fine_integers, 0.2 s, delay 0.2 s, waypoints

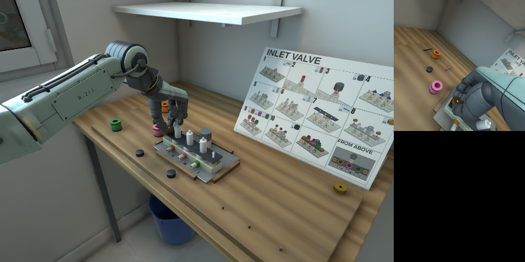R 458 -330 89, 1 -1 -100, 74 -68 1, 16, tips 19 38 148, 31 73 150, 7 73 150, -13 50 71. Base. Camera -176 -351 448, 85 -8 -52, -11 -99 -2
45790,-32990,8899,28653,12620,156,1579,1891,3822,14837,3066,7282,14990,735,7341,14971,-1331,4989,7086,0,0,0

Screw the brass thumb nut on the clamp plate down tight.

45836,-33008,8877,30662,5943,66,201,2000,4908,14568,2962,6791,14798,727,6751,14753,-1331,5089,6786,-15,5,4
